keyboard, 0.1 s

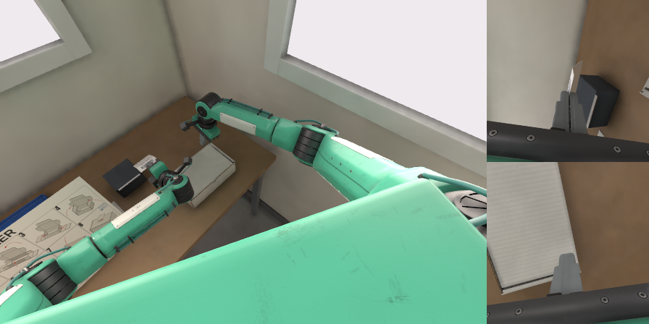R -167 699 556, -26 97 2, -70 -20 69, 0. L -349 675 424, -73 31 61, 23 95 -21, 0. Base. Camera 1654, 0 84 55, 100 0 0

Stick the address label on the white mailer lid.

L> d22 r1 w3
